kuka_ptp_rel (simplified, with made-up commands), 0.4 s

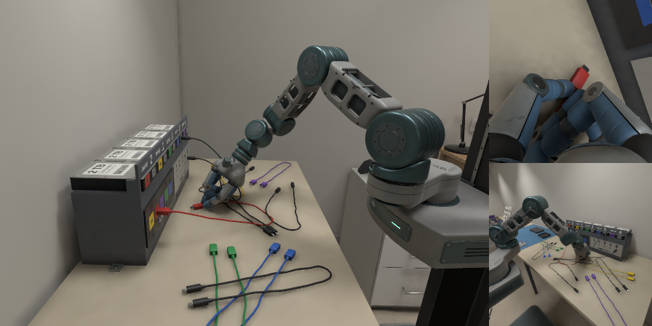R joints -33 93 54 93 -42 19 29, 608 -175 16, 60 23 -76, 35 -93 0, 0, tips 0 -7 156, -23 0 95, 0 11 156, 16 0 125. Torso joints 581. Base. Camera 574 665 434, -9 -94 -33, -100 8 3

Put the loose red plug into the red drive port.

PTP_REL {A1 0.12, A2 3.89, A3 -3.74, A4 3.35, A5 -1.40, A6 2.54, A7 -2.34}
